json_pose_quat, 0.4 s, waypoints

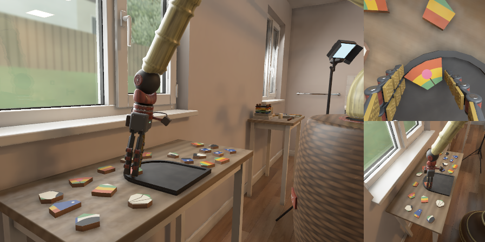R 666 -118 37, 14 3 -99, 21 -98 0, 71. Camera 296 576 289, 29 -95 -13, -96 -30 2
{"arm": {"position": [0.666, -0.118, 0.037], "rotation": [0.007, -0.992, -0.103, -0.073], "gripper": 0.071}}

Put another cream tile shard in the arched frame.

{"arm": {"position": [0.668, -0.117, 0.048], "rotation": [0.008, -0.994, -0.088, -0.072], "gripper": 0.069}}
